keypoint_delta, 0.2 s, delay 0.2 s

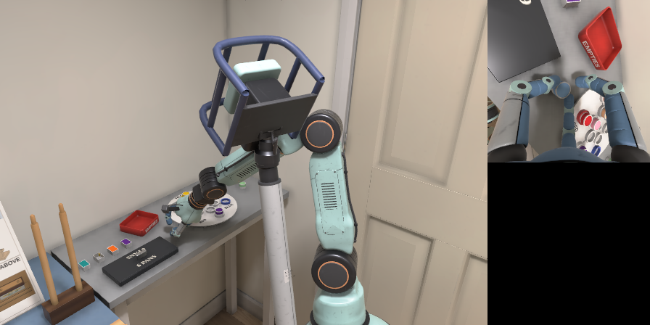R -227 745 1106, -54 79 29, 7 -31 95, 29, tips 0 -24 146, 18 10 145, -20 12 146. Base. Camera 787, 0 42 91, 100 0 0

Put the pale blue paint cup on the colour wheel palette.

R527461550506495529510505497t500503500i498499500m502498499
